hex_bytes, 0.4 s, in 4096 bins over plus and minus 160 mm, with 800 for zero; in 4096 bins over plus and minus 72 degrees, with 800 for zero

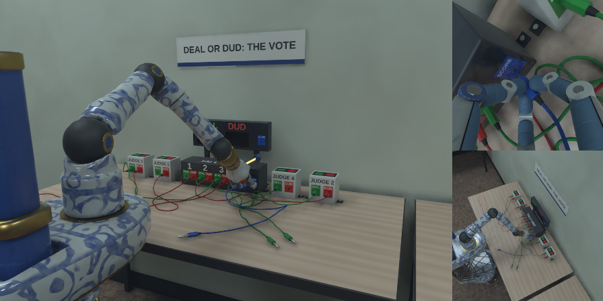R 78 439 1377, 40 70 59, -22 70 -68, 8, tips 0 -10 142, 12 4 144, -12 4 144. Base. Camera 489, 0 21 98, 100 2 0

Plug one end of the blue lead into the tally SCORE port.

8267EC82E8006FA90CFFF80084B7E17997CD7BD8657CF7BC800800800
